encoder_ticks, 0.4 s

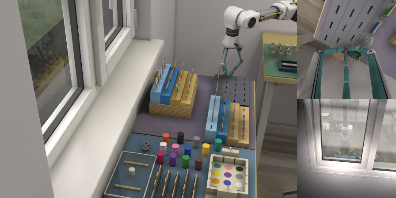R joints 144 61 -108 119 108 -92 50, 601 -291 26, 0 0 -100, 100 10 0, 16, tips 0 -15 200, 12 7 200, -13 7 199. Torso joints 96. Base. Camera 453 1395 937, 26 -80 -54, -95 -31 0
3691,2747,820,3404,3275,999,2617,16,0,-15,200,12,7,200,-13,7,199,96,0,0,2048

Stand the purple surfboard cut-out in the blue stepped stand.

3695,2746,817,3404,3277,1000,2616,0,0,-6,200,3,2,200,-7,4,199,96,0,0,2048
